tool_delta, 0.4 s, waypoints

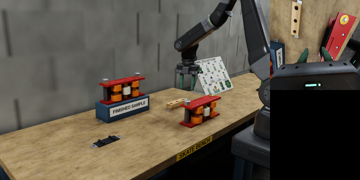R 275 340 1298, 0 100 0, 88 0 -48, 47. Base. Camera 504, 0 26 96, 100 1 0

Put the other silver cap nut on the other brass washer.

R584465530500501432500 B500500500
